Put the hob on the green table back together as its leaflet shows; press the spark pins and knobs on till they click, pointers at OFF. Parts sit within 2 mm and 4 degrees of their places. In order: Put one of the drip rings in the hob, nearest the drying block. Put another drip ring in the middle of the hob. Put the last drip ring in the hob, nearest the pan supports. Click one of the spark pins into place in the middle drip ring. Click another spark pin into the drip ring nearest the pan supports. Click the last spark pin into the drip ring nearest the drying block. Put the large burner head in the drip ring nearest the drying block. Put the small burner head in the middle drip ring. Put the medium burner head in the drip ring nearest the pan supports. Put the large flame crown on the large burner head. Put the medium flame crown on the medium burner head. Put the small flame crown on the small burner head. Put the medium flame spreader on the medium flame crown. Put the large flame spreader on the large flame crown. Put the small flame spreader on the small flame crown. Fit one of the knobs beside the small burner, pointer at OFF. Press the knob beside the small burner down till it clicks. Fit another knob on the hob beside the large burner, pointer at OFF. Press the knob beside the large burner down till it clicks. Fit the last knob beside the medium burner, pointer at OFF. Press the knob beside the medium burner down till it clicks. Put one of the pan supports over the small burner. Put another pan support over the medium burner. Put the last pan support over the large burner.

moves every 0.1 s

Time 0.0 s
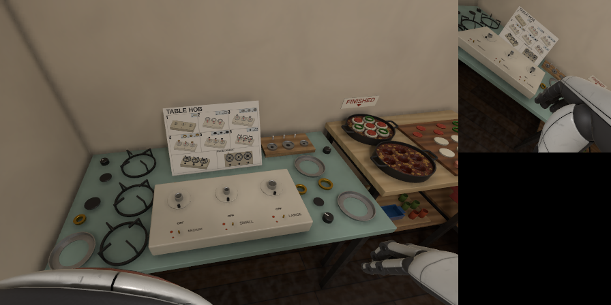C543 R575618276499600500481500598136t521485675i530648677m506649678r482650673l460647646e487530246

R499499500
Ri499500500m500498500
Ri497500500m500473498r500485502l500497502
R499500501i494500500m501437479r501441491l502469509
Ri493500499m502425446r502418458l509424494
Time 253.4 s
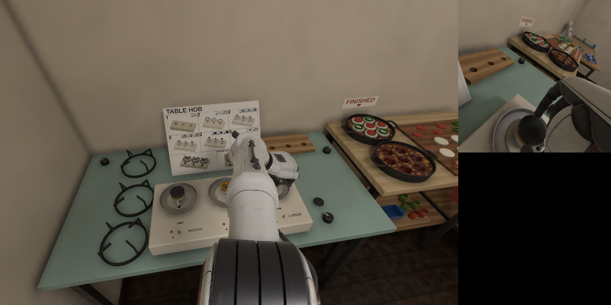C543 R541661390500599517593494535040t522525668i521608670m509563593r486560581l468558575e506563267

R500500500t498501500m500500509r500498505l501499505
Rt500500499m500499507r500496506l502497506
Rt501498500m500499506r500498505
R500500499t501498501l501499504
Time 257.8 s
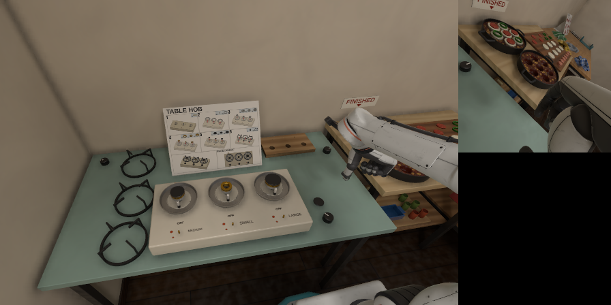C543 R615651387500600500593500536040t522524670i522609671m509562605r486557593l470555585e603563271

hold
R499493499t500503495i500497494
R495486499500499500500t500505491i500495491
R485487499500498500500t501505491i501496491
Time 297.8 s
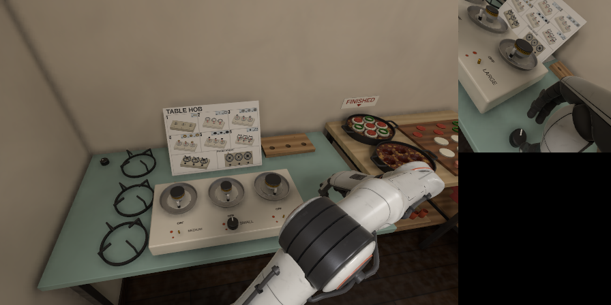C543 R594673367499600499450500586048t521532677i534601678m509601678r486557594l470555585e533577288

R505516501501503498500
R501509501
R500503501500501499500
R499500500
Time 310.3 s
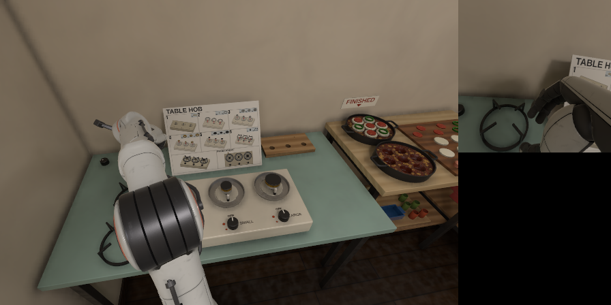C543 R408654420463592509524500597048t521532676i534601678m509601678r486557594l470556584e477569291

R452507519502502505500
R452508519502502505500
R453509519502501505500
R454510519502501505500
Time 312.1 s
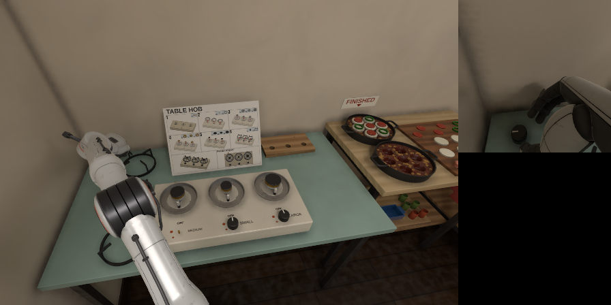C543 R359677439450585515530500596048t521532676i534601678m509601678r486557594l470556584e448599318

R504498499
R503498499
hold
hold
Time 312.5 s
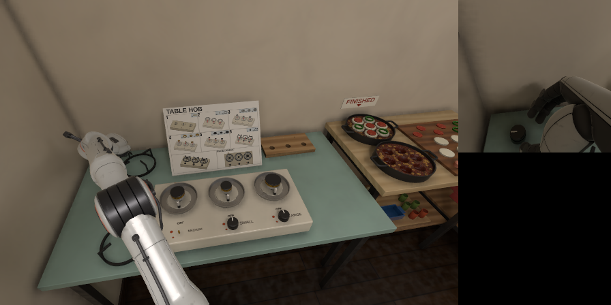C543 R359677439450585515530500596048t521532676i534601678m509601678r486557594l470556584e448598318

R496500501
R491502504
R486505506
R484507507
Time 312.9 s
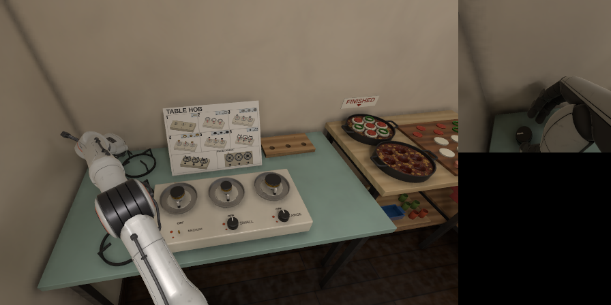C543 R354679441450585515529500596048t521532676i534601678m509601678r486557594l470556584e446603320

R488511505
R495515502
R500514500
R501509500
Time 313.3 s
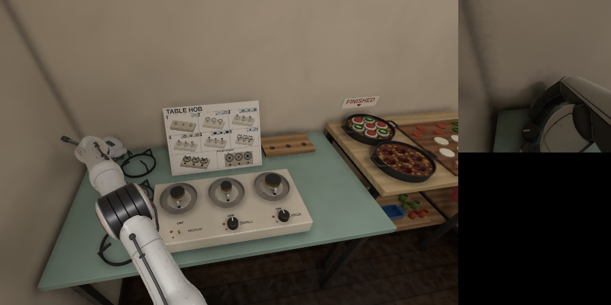C543 R352685443450585515529500596048t521532676i534601678m509601677r486557594l470556584e443609322

R502504500
hold
R501502499m499501501
hold
Rt500502500i500498500m499499501
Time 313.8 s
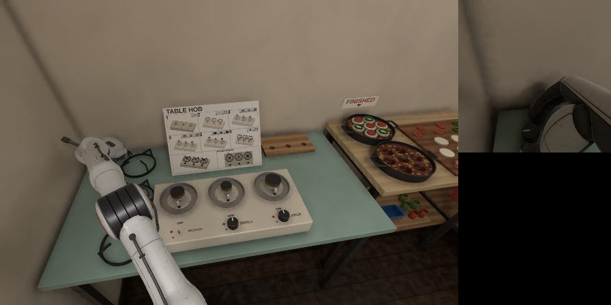C543 R352685443450585516530499596048t521532676i534601678m509600677r486557594l470556584e443609322

R502503499t500504500i500496500m500497501
Rt500504500m500496500
Rt500504500i500496500m500496500
Rt500503500i500496500m500496500
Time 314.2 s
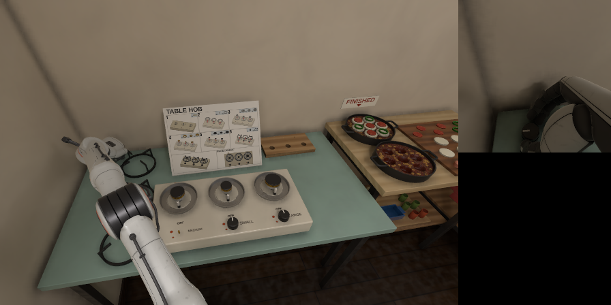C543 R352685443450585516530499596039t522537676i534596678m509598677r486557594l470556584e443609322

Rt500503500i500496500m500496500
Rt500503500i500496500m499496500
Rt500503500i500496500m499496500
Rt500503500i500496500m499496500
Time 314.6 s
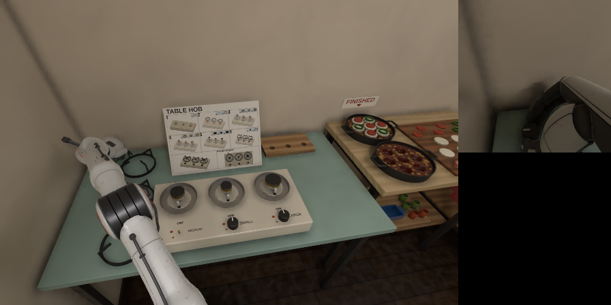C543 R352685443450585516529499596032t522540676i534591678m509595677r486557594l470556584e443609322

Rt500499500i500501500m500496500
Rm500496500
Rm500496500
Rm499496500
Rm499496500
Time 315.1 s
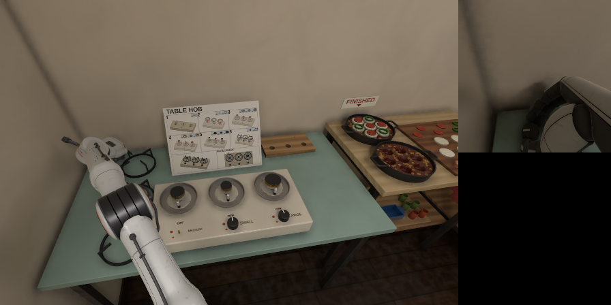C543 R352685443450585516530499596033t521538677i534592678m509592678r486557594l470556584e443609322

Rm499495500
Rt500504500i500499500m500499500
Rt500509498i499497499m500498499r500501497l500500498
Rt501513497i499495499m500496498r500500496l501500496
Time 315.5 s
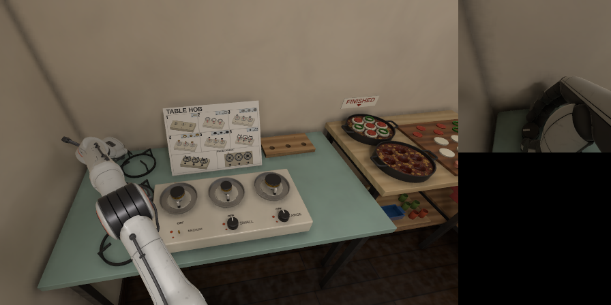C543 R352685443450585516529499596030t522540677i534591678m509592677r486557593l470556584e443609322

R501502498i499495499m499494498r500500496
R501496498t500510498m499493498r500500496l501501496
R501488498r500500496l501501497
R501475499t500508498m500494498r500501496l501501497
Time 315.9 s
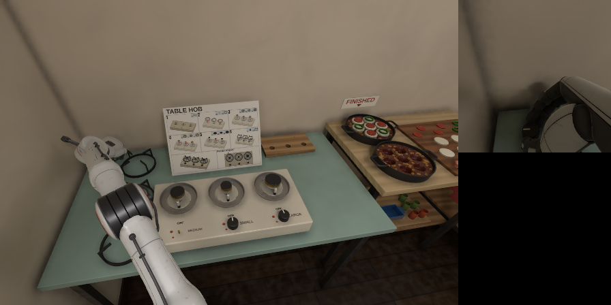C543 R352684443450585516530500596028t522541676i533590678m509591677r486557587l470557578e443608322

R502465499t499506499i500498500m500495499r500501496l500501497
R506458496500502500500r500501496l500501497
R511457491500504500500i500498499r500501496l500501497
R521466481500507500500t500508498l500501497
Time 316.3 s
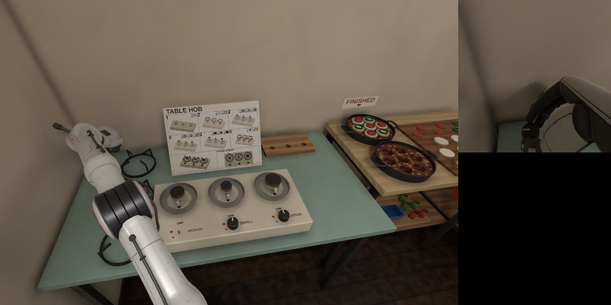C543 R354667441450585517532500595028t522541677i534590678m509591678r486558582l470558574e445601319

R531479472500510500500t500510498i499497499m500494498r499502498
R536488465500512500500t500511497r499502498l500501499
R538492462499513500500i499496499
R538496461499514499500m500493497r500502499
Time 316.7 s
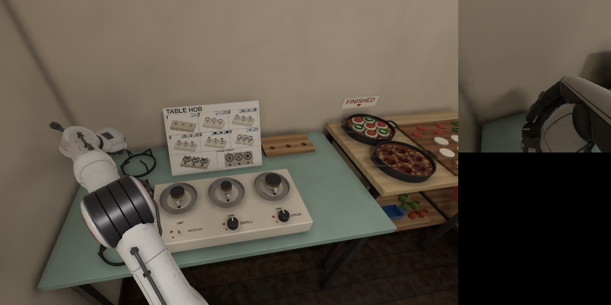C543 R368661428453584526548500588028t522542676i533590677m509591678r486560580l469560572e454584305

R539498460499515499500
R538498459499515499500
R538498460498515499500
R538499459498516499500
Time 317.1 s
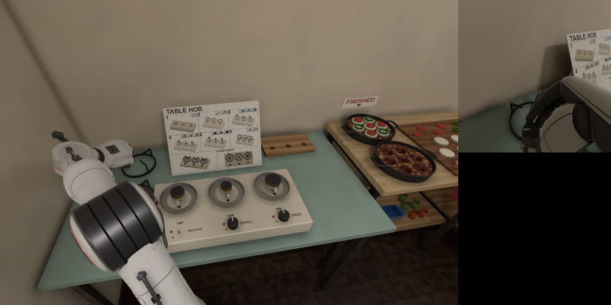C543 R385659412460585535566500575027t522542676i533590677m509591678r486561580l469560572e462574292

R538499459499517499500
R537499459499517499500
R536500460498517499500
R536501459498517499500
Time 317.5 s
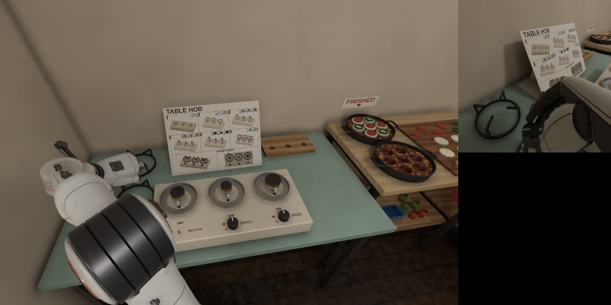C543 R402659395470585544583500556027t522542676i533590677m509591678r486561580l469560572e469568282

R536500459499518500500
R536500459499518500500
R536500459499517499500
R536500459498517499500t499510497i500497499
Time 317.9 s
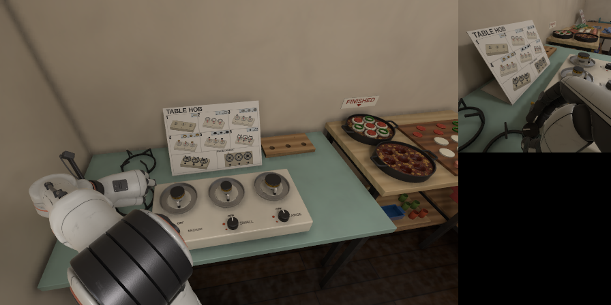C543 R418659377482584550594501533027t522542676i533590677m509591678r486561580l469560572e476565274

R535500459498517499500
R535501459499517499500
R535501460499516500500
R536501459499516500500
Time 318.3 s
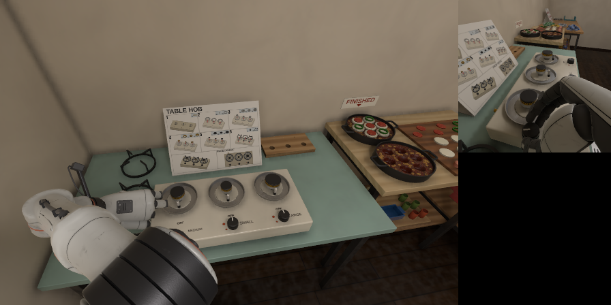C543 R433659360494585553600501510027t521541676i534589677m509591678r486561580l469560572e483563267

R536501459499515499500
R534501460498514499500
R532500462498513500500
R528500466499511500500
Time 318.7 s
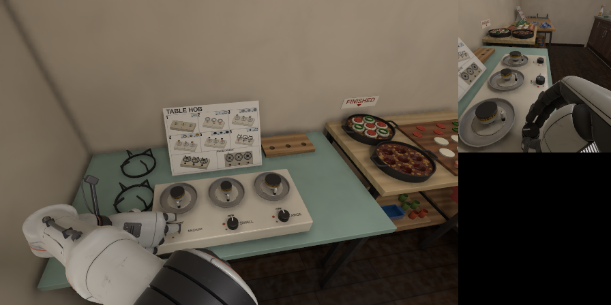C543 R448659343504585553599502489027t521541676i534589677m509591678r486561580l469560572e493562261

R525501471499509499500
R519501478499507499500
R513501485499506499500
R508500491t499508499i500498500m500494498
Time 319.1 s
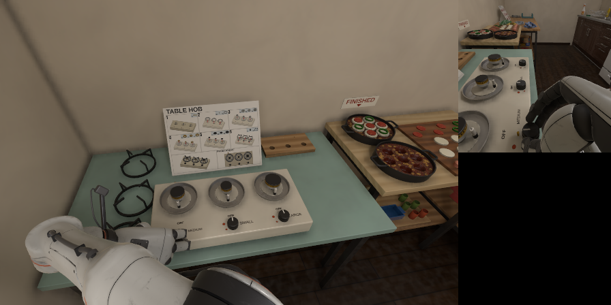C543 R457659332510585552598501479027t521541676i534589677m509591678r486561580l469560572e499563258

Rt499509498
Rt499506499i500499500m500495498
hold
hold
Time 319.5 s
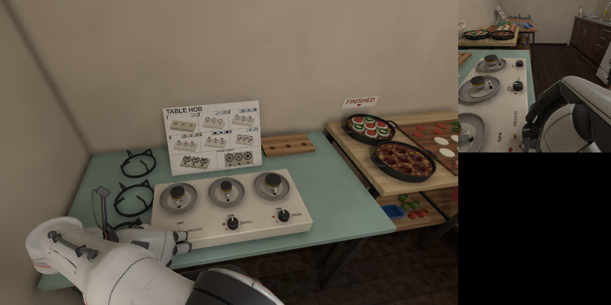C543 R458659332511585551598501478028t521541676i534589678m509591678r486561580l469560572e500563257

hold
R500500500
R500501500
hold
hold
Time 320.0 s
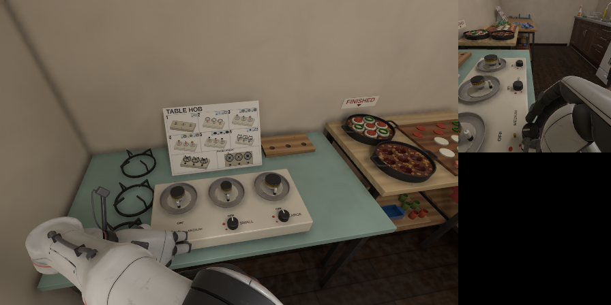C543 R458659332511585551598501478028t521541676i534589678m509591678r486561580l469560572e499563258

hold
R501501507500500499500
R502502513501500498500
R502503518502500496500
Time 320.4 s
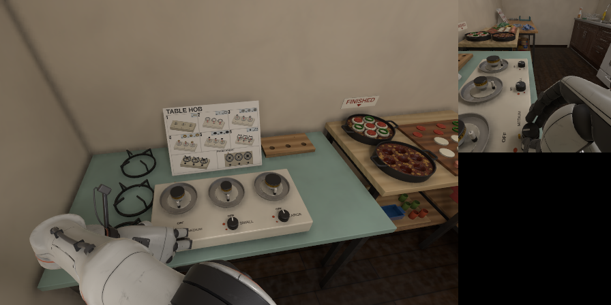C543 R458660335513584552598499478028t521541676i534589678m509591678r486561580l469560572e497563259

R502504519502500496500
R502506514501499497500
R502506507501499498500t500508498m500494498
R501506503t500509498i499498500
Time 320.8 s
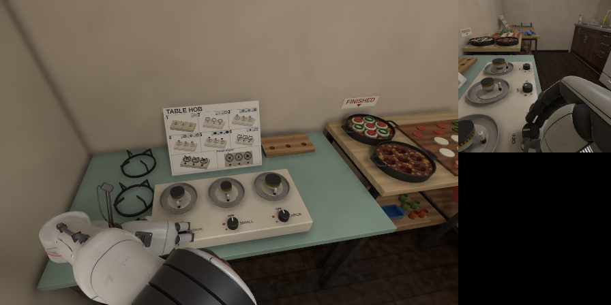C543 R459663341516583553598494479028t521541676i534589678m509591678r486561580l469560572e491562262

R500507501t499507498i499499499m500495498
R501507500
R501507500
R501504500i500499500
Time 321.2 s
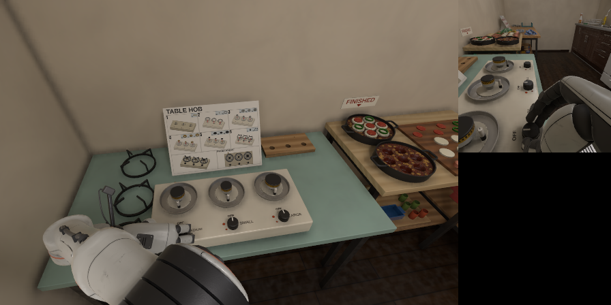C543 R459666341516583554598494479028t521541676i533590677m509591678r486561580l469560572e489563263

R501501499
hold
hold
Rt500505499m500496498
Rt500502500i500499500m500499500
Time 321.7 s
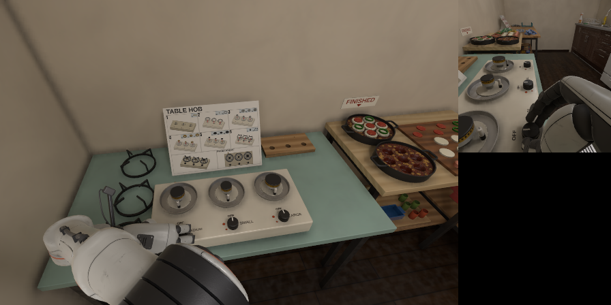C543 R459666341516583554598495479028t521541676i534590677m509592678r486561580l469560572e489563263

R501499500t500499500i500501500m500501500
Rt500499500i500502500m500501500
Rt500498500i500503500m500502500
Rt500498500i500503500m500502500
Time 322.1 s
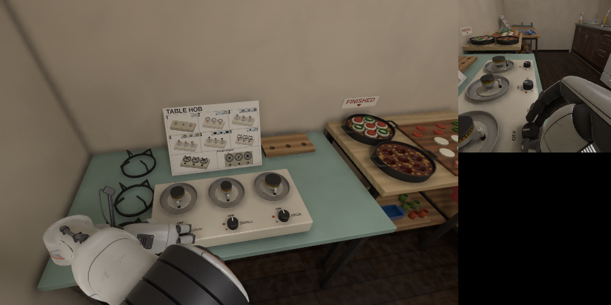C543 R459666341516583553598495479032t521539676i534592677m509594678r486561580l469560572e490563263

Rt500495500i500505500m500505500r500499502l500499502
R500499500499500501500i500505500m500505500r500500505l500500504
R501498500497500501500r500497508l500498505
R501496501494500502500i500502500r500498504l501497508
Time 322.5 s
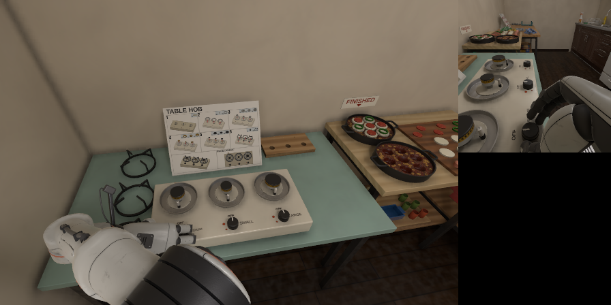C543 R459665341516584552598495479042t521535676i534598677m509599678r486560585l469559576e490562263

R501495502491501503500r500496506
R502494503488501504500r500498505l501498504
R502493504485500505500l501500502
R502492504484500505500r500500503l501500502
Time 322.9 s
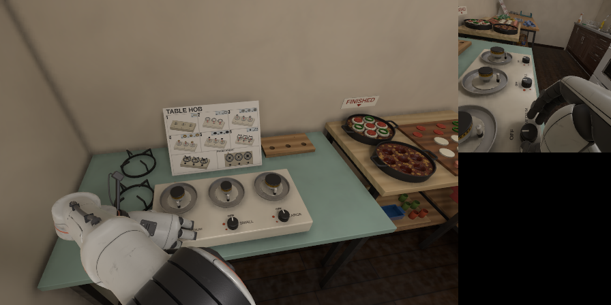C543 R459664341511593536598497479043t521534676i534599677m509599678r486556591l470556583e491562262

R502493504483501505500r500501502
R502493504483501505500
R502493504483500505500
R508495501486500504500
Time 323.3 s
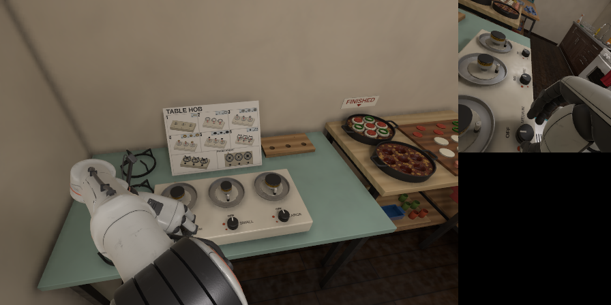C543 R459661341503599510598499479043t521534676i534599677m509599678r486557593l470556584e489563265

R518497498490500503500
R523499496495500502500
R522502496
R516506497
